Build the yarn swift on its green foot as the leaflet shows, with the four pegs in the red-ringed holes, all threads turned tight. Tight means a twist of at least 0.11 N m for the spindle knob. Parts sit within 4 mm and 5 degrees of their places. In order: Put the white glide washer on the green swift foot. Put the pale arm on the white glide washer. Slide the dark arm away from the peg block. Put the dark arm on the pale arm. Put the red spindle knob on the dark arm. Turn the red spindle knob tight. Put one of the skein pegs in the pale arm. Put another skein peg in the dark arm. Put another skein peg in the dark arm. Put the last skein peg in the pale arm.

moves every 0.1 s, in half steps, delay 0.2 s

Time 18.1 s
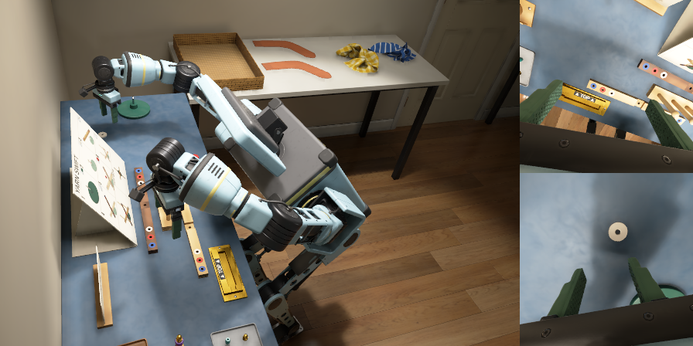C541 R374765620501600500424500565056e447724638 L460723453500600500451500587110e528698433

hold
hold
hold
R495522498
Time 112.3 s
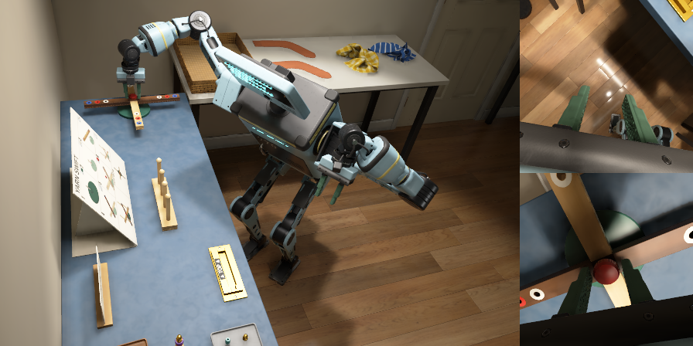C541 R389768668500600500599500515040e456697704 L575741504480594473420500561044e650732512

R519434459504464500500
R528444438504448500500
R535458427505440502500
R536468425506438504500
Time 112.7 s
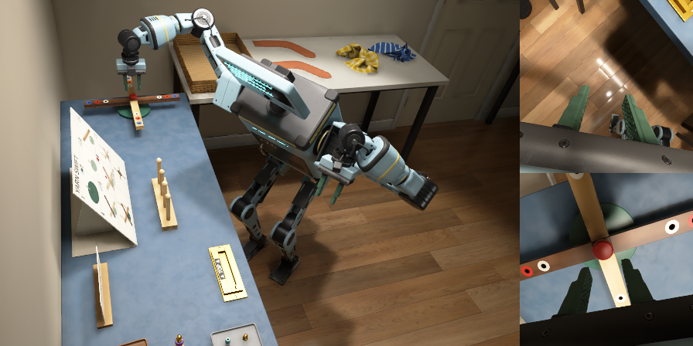C541 R392754662499600502594501534040e457694702 L575741504480594473420500561044e650732512

R537480422505436502500e491490480
R539490420503436503500
R538496418504438505500
R539500415502438506500
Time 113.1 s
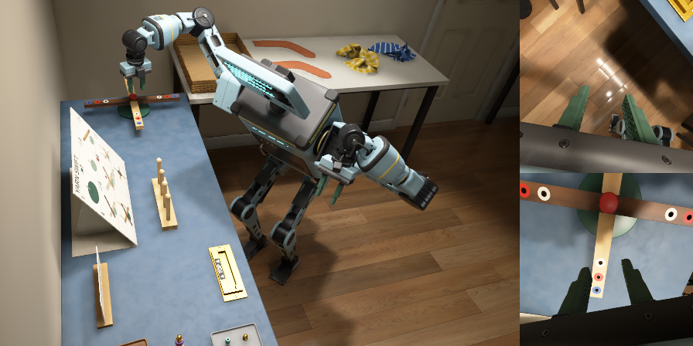C541 R400748645494600505568500574040e455692698 L575741504480594473420501561044e650732512

R539500415501438504500
R539500415501438504500
R538500413500438506500
R538500413498438507500
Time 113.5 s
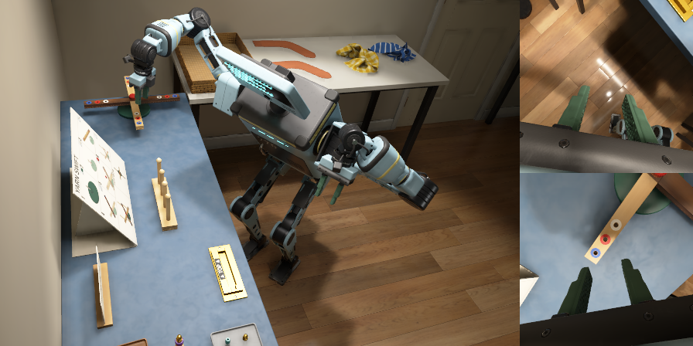C541 R409747626488599504526500597040e450691691 L575741504480594473420501561044e650732512

R540500413498438505500
R540500413498438505500
R540500413496438506500
R540500413495438504500
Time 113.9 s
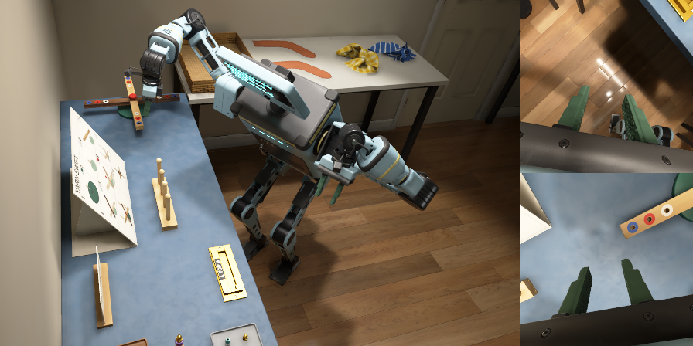C541 R416747609483599498485499599040e447689684 L575741504480594473420501561044e650732512

R540500411495438504500e473508450
R541500410493438505500e474508448
R542500412493438505500e482502445
R542498412493438505500e479510442
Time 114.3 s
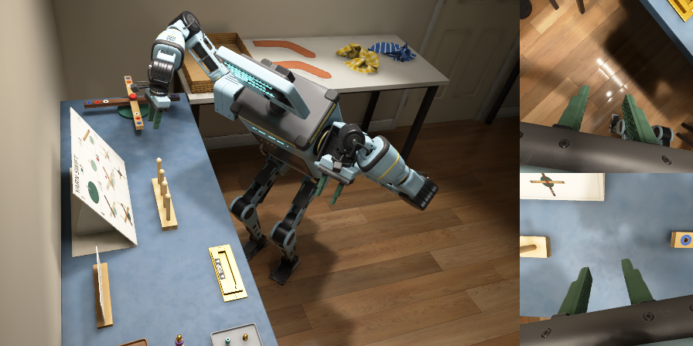C541 R427747588483598486436499577040e441689670 L575741504480594473420501561044e650732512

R540498413492440503500e472520442
R538500418492444501500e479516442
R531500433494454500500e486510452
R523500453496466500500e487514464
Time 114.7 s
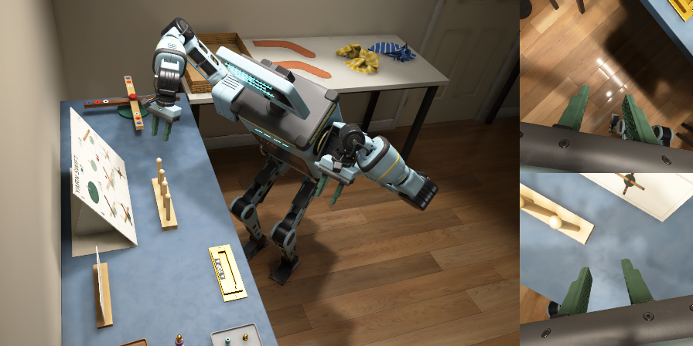C541 R436747569489596476408499540040e437691657 L575741504480594473420501561044e650732512

R512500474496482501500e491512482
hold
hold
hold
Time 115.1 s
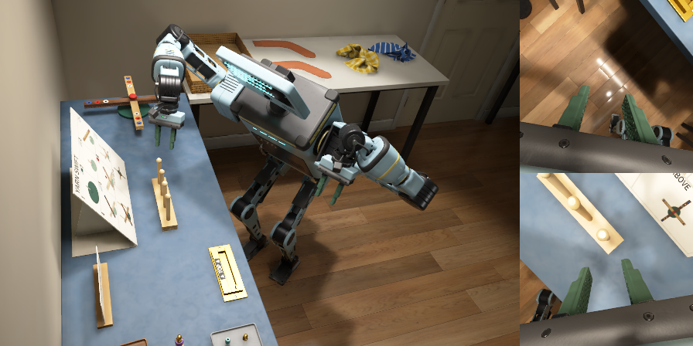C541 R440747560493596471402499520040e435693652 L575741504480594473420500561044e650732512

R496516489
R493534475e486520473
R489554464e477532461
R485570459e475540454
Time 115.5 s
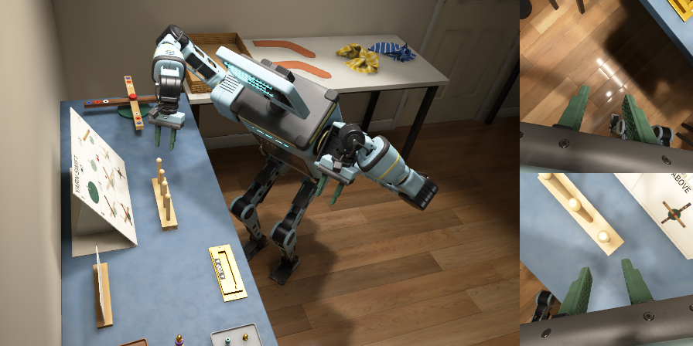C541 R440750558493596471402499520040e434695649 L575741504480594473420500561044e650732512

R489574466e475544460
R494570477
R497556486
R499540492
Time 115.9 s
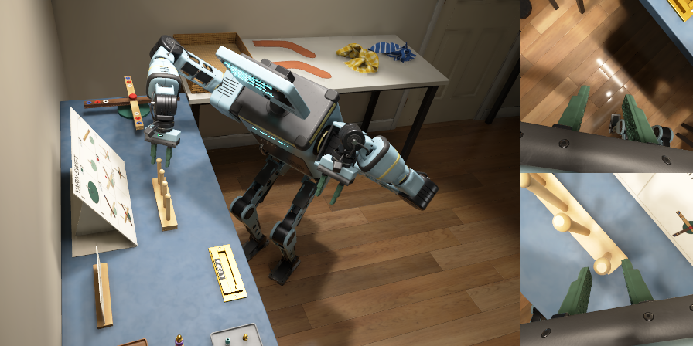C541 R437764550493596472402499520040e429703641 L575741504480594473420500561044e650732512

R499520498
R500506500
hold
R500500500
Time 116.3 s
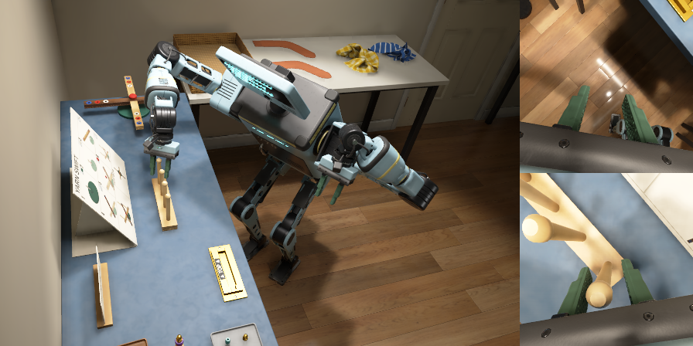C541 R437772549493596471402499520040e428705639 L575741504480594473420500561044e650732512

R500500500499500498460
hold
R500500500500500500500
hold
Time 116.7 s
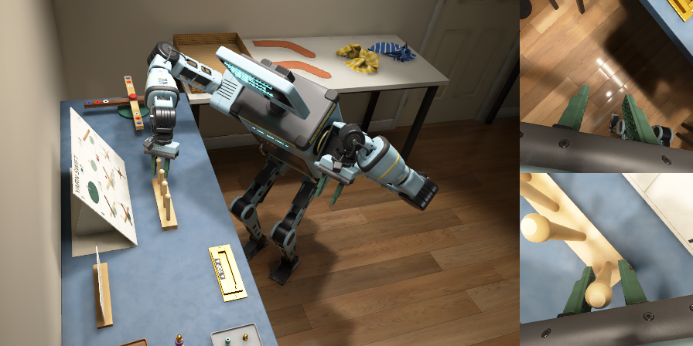C541 R437772549494595471402500520017e428705640 L575741504480594473421500561044e650732512

hold
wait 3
R500484500
R499466503
R495450510
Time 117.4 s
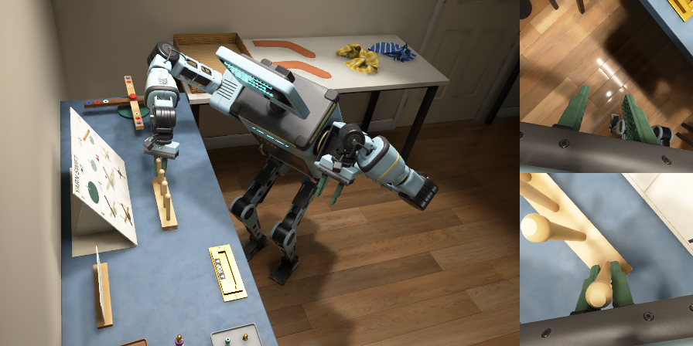C541 R437772549494595471402500520013e428705640 L575741504480594473420500561044e650732512

R490444525
R480452554
R470470581
R464480594
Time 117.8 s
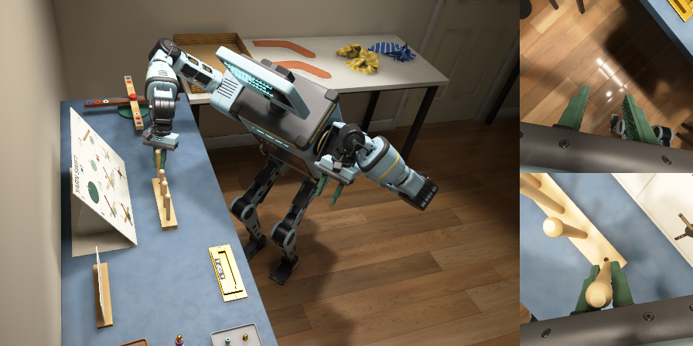C541 R436762552494595471402500520013e429702644 L575741504480594473420500561044e650732512

R463482597
R463484597
R463484597
R463484597e497560584
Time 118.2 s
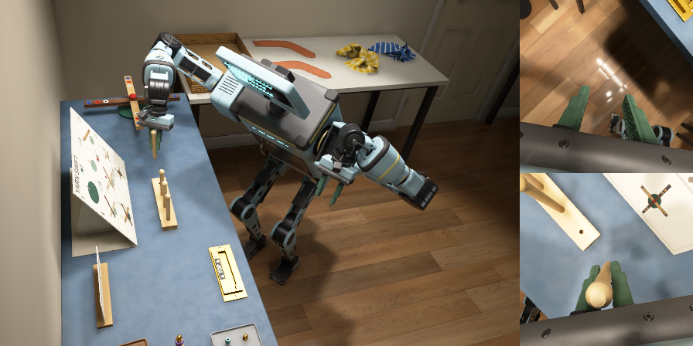C541 R428756573494595470402500520013e427709669 L575741504480594473421500561044e650732512

R463484597
R463484597
R463482597503500501500
R463482597
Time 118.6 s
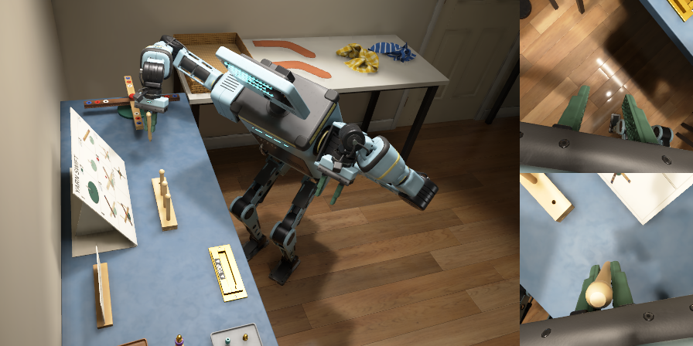C541 R420752595494595470402500520013e427723687 L575741504480594473421500561044e650732512

R463484597
R463484597
R464484592
R475488565
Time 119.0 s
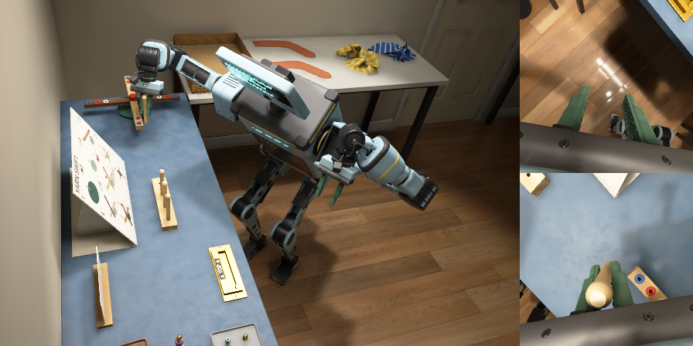C541 R412749616494595470402500520013e429739698 L575741504480594473421500561044e650732512

R486494533
R494496517
R494496517
R492496518
